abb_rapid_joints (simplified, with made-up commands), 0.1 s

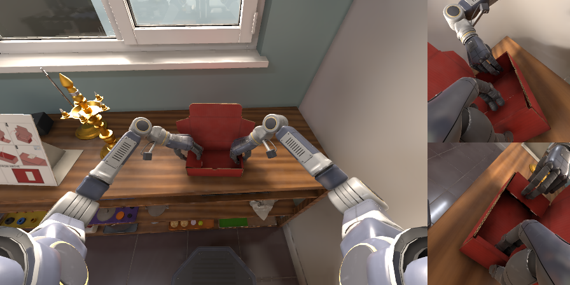R joints 38 55 -72 74 80 -78 -63, 500 -115 36, 0 -6 -100, 0 100 -6, 3, tips 13 34 123, 22 52 125, 5 52 124, -10 43 56, -22 41 52. L joints 43 49 -67 73 94 -76 -72, 501 97 63, 2 -27 -96, -5 96 -27, 42, tips 15 -18 124, 24 -75 125, 7 -75 125, -10 -40 66, -22 -39 60. Torso joints 594. Base. Head 0 50. Camera 110 1 631, 64 0 -77, 0 -100 0
T_ROB_R: MoveAbsJ [37.9,54.5,-72.5,74.0,80.5,-78.0,-63.1], v10, fine, tool0;
T_ROB_R: g_MoveTo 3.2;
T_ROB_R: Set_thumb [13.5,33.7,123.2];
T_ROB_R: Set_index [22.0,52.0,124.7];
T_ROB_R: Set_middle [5.2,51.7,124.2];
T_ROB_R: Set_ring [-9.7,42.7,56.2];
T_ROB_R: Set_little [-22.0,41.4,51.5];
T_ROB_L: MoveAbsJ [42.9,48.9,-67.1,73.0,93.7,-75.5,-72.3], v10, fine, tool0;
T_ROB_L: g_MoveTo 41.8;
T_ROB_L: Set_thumb [15.1,-18.3,124.5];
T_ROB_L: Set_index [24.2,-75.2,124.8];
T_ROB_L: Set_middle [6.9,-74.9,125.1];
T_ROB_L: Set_ring [-10.0,-39.8,66.2];
T_ROB_L: Set_little [-21.5,-38.6,59.7];
Set_torso [594.4];
Set_base [0.0,0.0,0.0];
Set_head [0.0,50.0];

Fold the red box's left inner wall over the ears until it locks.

T_ROB_R: MoveAbsJ [37.7,54.4,-72.7,73.6,80.3,-77.9,-63.4], v20, fine, tool0;
T_ROB_R: g_MoveTo 0.0;
T_ROB_R: Set_thumb [17.9,70.3,104.4];
T_ROB_R: Set_index [19.2,34.2,115.9];
T_ROB_R: Set_middle [4.7,36.2,115.1];
T_ROB_R: Set_ring [-9.8,42.8,56.2];
T_ROB_R: Set_little [-21.6,41.5,51.4];
T_ROB_L: MoveAbsJ [39.6,52.6,-69.7,73.7,88.7,-75.7,-66.7], v150, fine, tool0;
T_ROB_L: g_MoveTo 40.9;
T_ROB_L: Set_thumb [15.7,-19.0,124.4];
T_ROB_L: Set_index [24.1,-74.6,124.7];
T_ROB_L: Set_middle [5.9,-74.2,126.1];
T_ROB_L: Set_ring [-10.1,-39.9,66.2];
T_ROB_L: Set_little [-20.7,-38.4,59.9];
Set_base [0.0,-0.1,0.0];
